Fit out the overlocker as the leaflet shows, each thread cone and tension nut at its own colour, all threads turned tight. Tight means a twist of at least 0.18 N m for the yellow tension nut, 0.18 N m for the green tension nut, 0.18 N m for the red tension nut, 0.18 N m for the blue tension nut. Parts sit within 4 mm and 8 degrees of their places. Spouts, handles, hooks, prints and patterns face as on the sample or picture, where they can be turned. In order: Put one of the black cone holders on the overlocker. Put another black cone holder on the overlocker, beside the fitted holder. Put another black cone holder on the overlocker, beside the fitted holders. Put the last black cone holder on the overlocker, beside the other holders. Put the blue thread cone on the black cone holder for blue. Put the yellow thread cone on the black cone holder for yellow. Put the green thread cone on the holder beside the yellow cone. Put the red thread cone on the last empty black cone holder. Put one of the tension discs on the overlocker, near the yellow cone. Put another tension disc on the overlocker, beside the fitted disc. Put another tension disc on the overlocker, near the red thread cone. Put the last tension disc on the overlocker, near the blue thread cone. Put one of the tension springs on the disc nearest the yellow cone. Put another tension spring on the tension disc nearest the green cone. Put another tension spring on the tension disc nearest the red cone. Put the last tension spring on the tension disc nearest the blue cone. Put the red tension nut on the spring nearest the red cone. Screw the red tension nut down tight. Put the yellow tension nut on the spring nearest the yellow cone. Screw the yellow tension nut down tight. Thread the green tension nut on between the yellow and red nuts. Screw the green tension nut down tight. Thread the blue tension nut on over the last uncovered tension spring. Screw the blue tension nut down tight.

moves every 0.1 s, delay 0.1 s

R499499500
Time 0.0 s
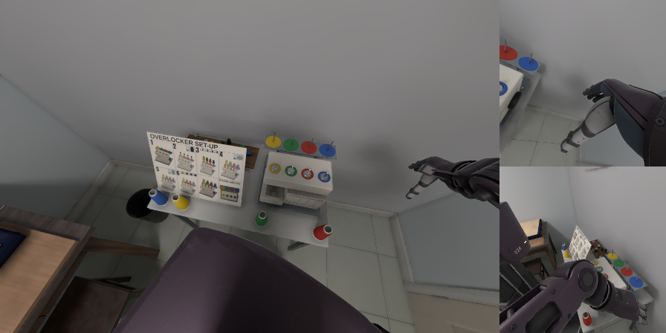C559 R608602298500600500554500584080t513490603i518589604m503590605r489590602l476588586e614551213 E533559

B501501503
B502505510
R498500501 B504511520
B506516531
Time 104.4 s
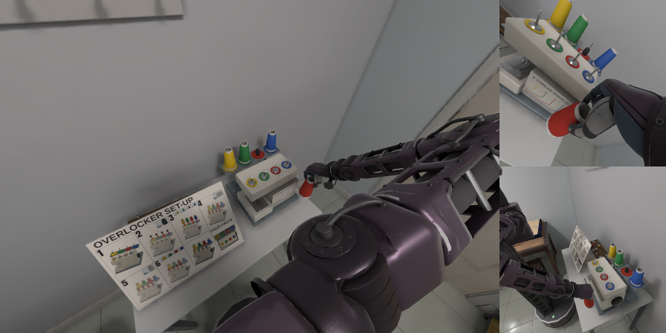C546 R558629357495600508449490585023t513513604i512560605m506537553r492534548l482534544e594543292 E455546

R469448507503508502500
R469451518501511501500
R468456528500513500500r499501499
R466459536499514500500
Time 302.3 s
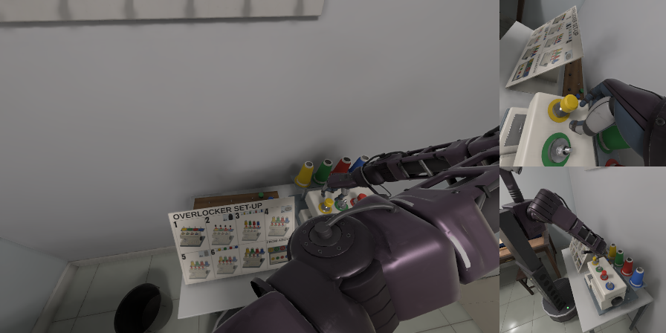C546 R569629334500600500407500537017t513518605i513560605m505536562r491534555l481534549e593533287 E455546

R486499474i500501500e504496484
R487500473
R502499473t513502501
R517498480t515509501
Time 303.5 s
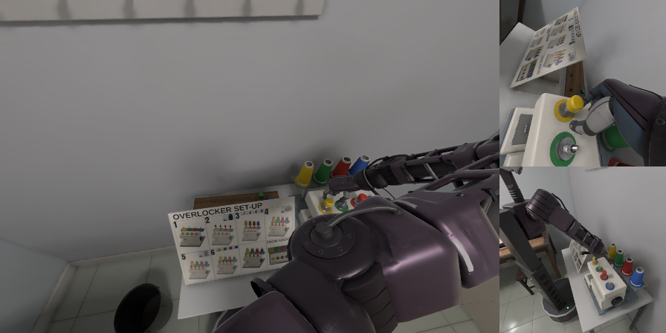C546 R570629329500600500407500537018t513518605i512561606m505536562r491534555l481534549e594532283 E455546

hold
hold
hold
Rt500502500i500498500l501499501
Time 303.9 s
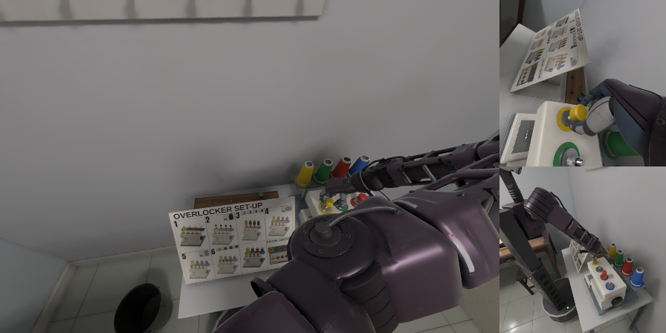C546 R569629329500600500407500537018t513518605i513560606m505536562r491534555l481534549e595532283 E455546

R498499499t500506500i500494500
hold
Rt500501500i500494500
Rt500508498i501492498
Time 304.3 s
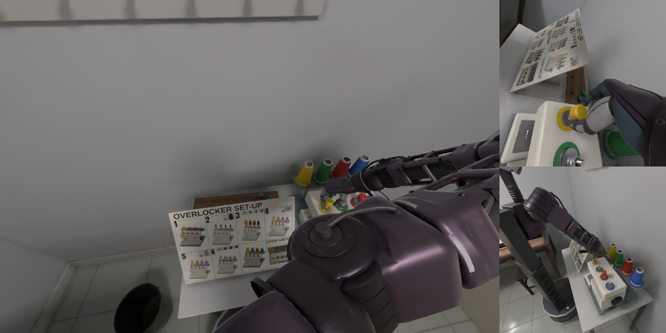C546 R569629329500600500407500537013t513521605i513556606m505536562r492534555l482533550e595532283 E455546

Rt502520494i503481494m500500498r500500498l500500498
Rt503530488i505472487m500500497
Rt503532487i505471486r500500497l501500498
Rt503532486i506470485m500500497l501500498
R498499499500508500500m500500497r500500498
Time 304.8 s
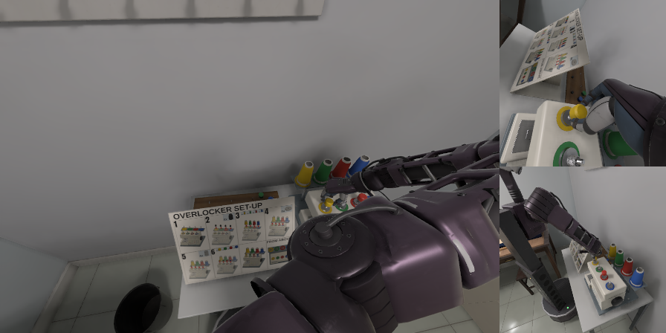C546 R569629329500600500407500538011t513522605i513555605m505536559r492534553l483533548e595532283 E455546

R498499499500520500500i505470486r500500498l500500498
R498499500500530500500m500500497r500500498l500500498
R499499500500534500500
R499499501500535500500m500500498r500500498l500501498
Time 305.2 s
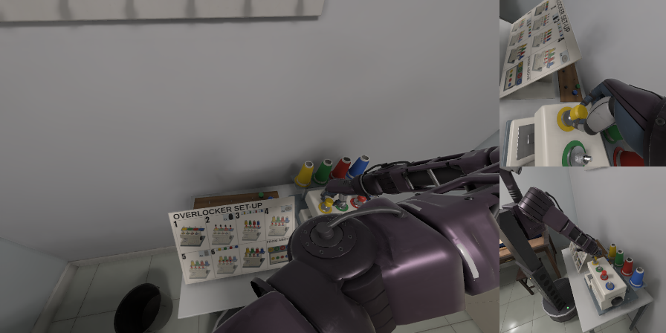C546 R569629328500600500428500569010t507523604i514554605m505536555r492533550l482533545e596531278 E455546

R499499501500535500500t509531487m500500498r500500498
R500499501500535499500
R500499501500535499500t514531487i504472486m500501498r500501498l500501499
R500499501500535499500e505511486
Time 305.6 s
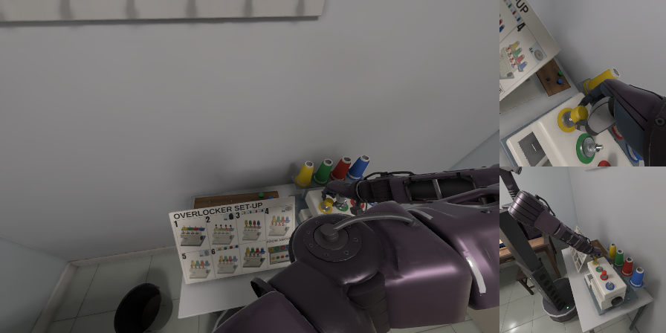C546 R569629329500600500460500592009t505523604i515553605m505537553r492534549l482534544e598533271 E455546

R500499500500535500500t516531486m500501499l500501499
R500499500500535500500
R500499500500535499500t517532486i504473487r500501499
R500499499500530499500
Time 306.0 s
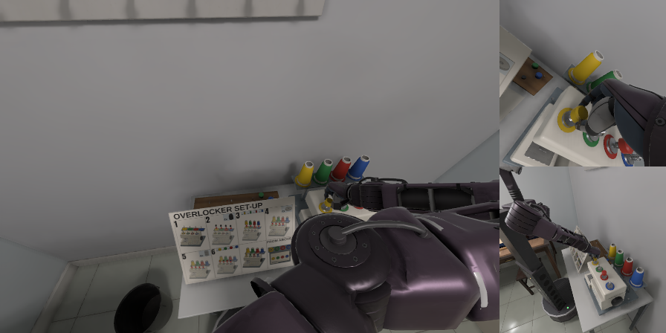C546 R569629329499600500504500600010t505523604i514553605m505538553r492535547l482535543e600540266 E455546

R499499499500522499500t518532486
R499499499500515499500
R499499499500498500500t520532486r499501500
hold
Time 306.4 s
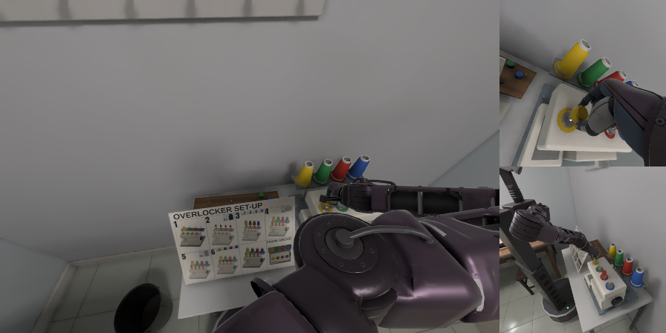C546 R569629329500600500523500597009t504523603i515553605m505538553r492535547l482535543e601544266 E455546

R499499499t522533485
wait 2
Rt515527490i503476490
R498499499500500500500t507511498i500491497
R498499499500499500500t500499500i500501500
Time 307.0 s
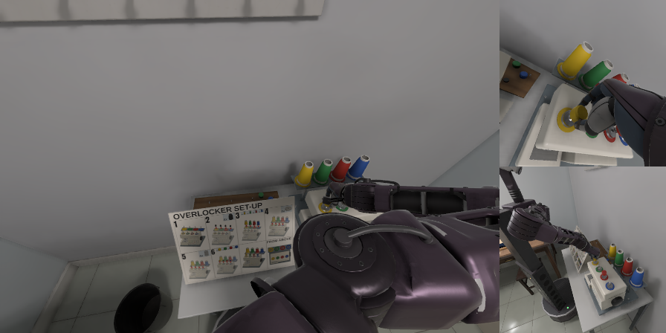C546 R569629329499600500517500599010t505523604i513554605m505538553r491536547l482535543e600542266 E455546

Rt501497500i501503500
R499500500500499499500t502495500i501504500
R499499500t505485500i501515500m500499504r500499503l500499503
R498492501t506485500i500519499m500498506
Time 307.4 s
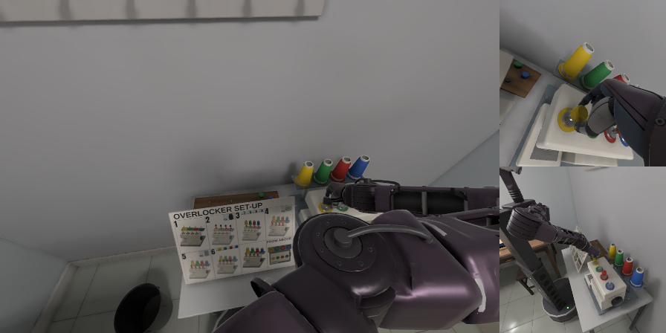C546 R569629329499600501515500599016t506519604i514558605m505538553r491536547l482535543e600542266 E455546

R496483503500502500500t505490500i498512499m500499507r500499506l501498503
R490478510500499500500t503497500i498503499m500500505r500499504l501499504
R482480518499495500500i499498500m500501504r500500503
R469490527498491500500t501500501r500500502l500500503
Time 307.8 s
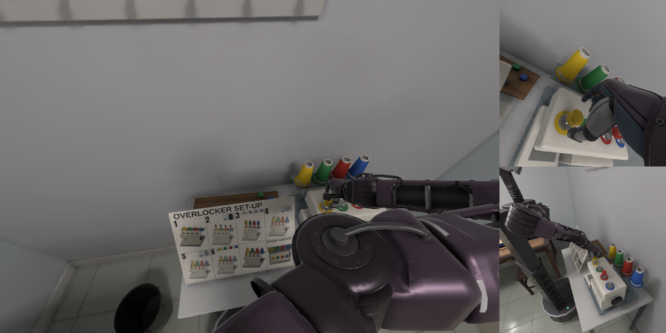C546 R566622332499600500513500599034t511507604i513572605m505536561r491534553l482533548e599536269 E455546

R459502532497492500500r500500502
R452513533497496500500t501500500m500500501
R451521531498501500500
R452526530500505500500
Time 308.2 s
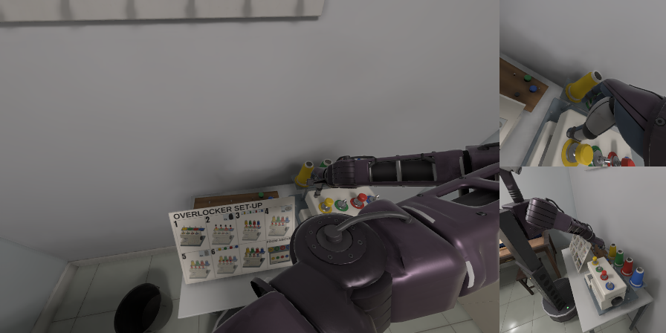C546 R550626343499600496507504600034t512507604i513571605m505537562r491534555l482533550e595542290 E455546

R455530530501507499500
R458534532502508499500
R462537532502509499500
R465540532502510500500
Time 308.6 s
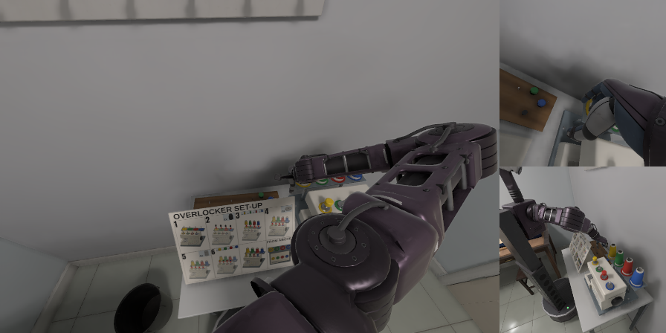C546 R537637354500600497516503599034t512507604i513571605m505537562r491534555l482533550e583555312 E455546

R467542530502510500500
R469545528502510500500
R470547526502511499500
R473549523501511499500
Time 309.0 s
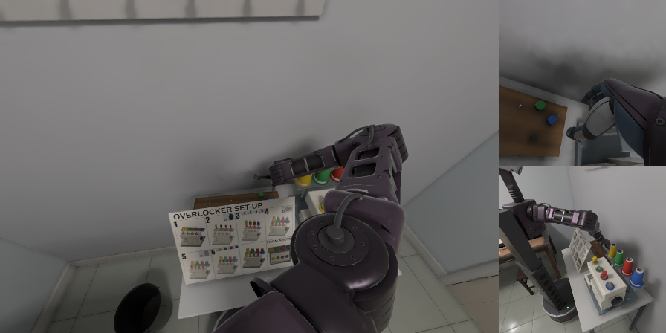C546 R525653365500600499529501596034t512507604i513571605m505537562r491534555l482533550e564567326 E455546

R475549520501511499500
R481542515500509500500e456529511
R487533510500506500500
R493518505501503500500
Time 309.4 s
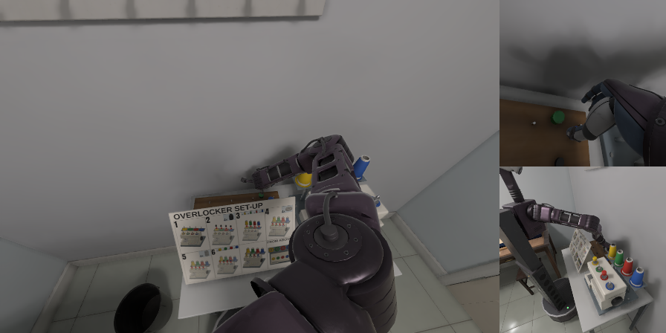C546 R516672373500600499542501591034t512507604i513571605m505537562r491534555l482533550e548578331 E455546

hold
R500500499
hold
hold
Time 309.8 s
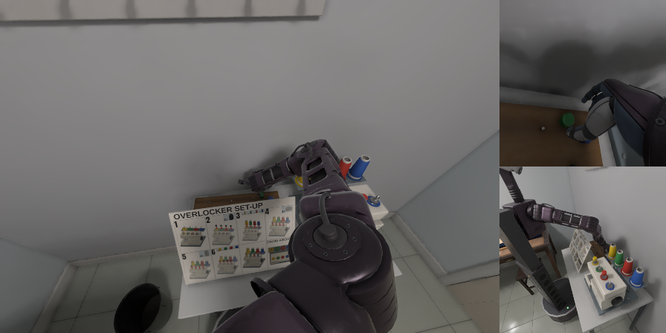C546 R515674374500600500543500590034t512507604i513571605m505537562r491534555l482533550e546580331 E455546

hold
hold
R501499498
hold
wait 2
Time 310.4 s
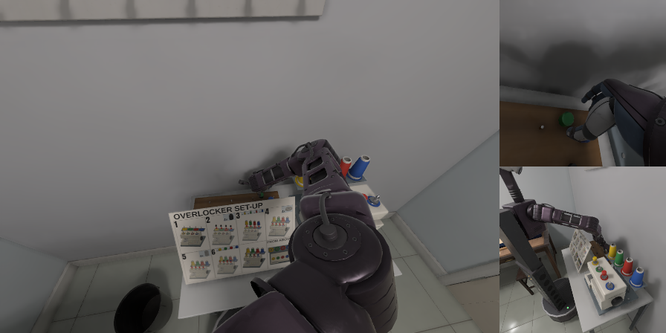C546 R515674373500600500543500590034t512507604i513571605m505537562r491534555l482533550e546580331 E455546

R500507499t500506500i499494500
R500515499
R500520498
R499520499t500504500i500495500
R499517499t500504500i500495500
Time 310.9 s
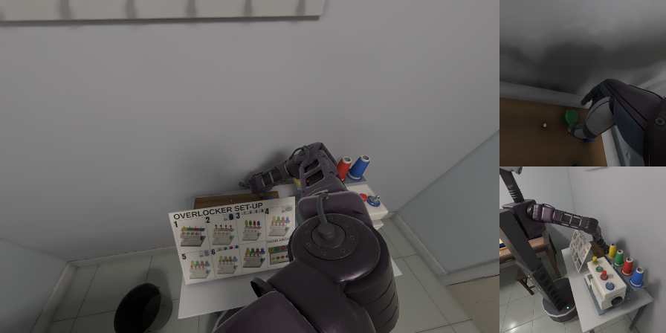C546 R516679373500600500543500590026t512513604i512565605m505537562r491534555l482533550e543584330 E455546

R500514499
Rt500504500i500496500
R500503499500500500500t500504500i500496500
Rt500504500i500496500
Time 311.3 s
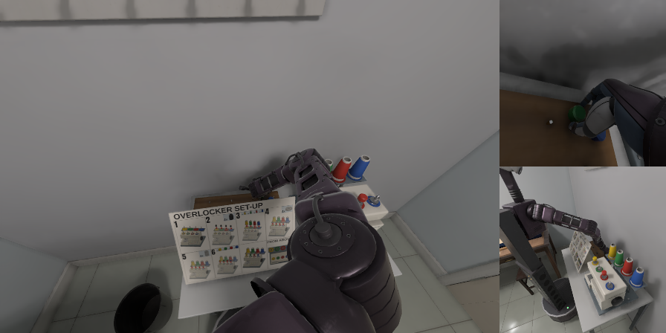C546 R516684373500600500543500590019t513517604i512560605m505537562r491534555l482533550e541587329 E455546

Rt500504500i500496500
Rt500504500i500496500
Rt500501500i500495500
Rt500503499i501496499
Rt500505499i501495499m500500498r500500498l501500498
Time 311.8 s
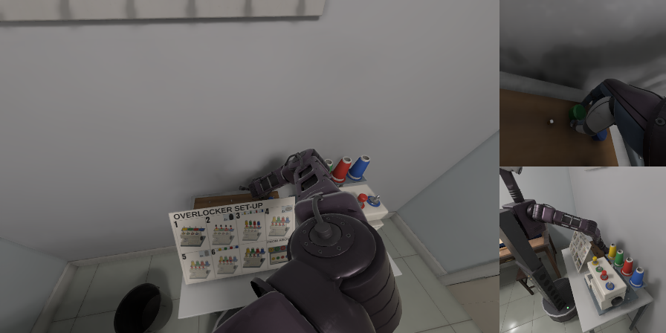C546 R515684373500600500543500590014t513519604i513556605m505537562r491534555l482533550e541587329 E455546

Ri501497499m500500497
R501493498500499500500t501507499i501495499r500500498
R503482497500496500500i501494499m500500497r500500498l500500498
R508469494500492500500m500500497r500500498
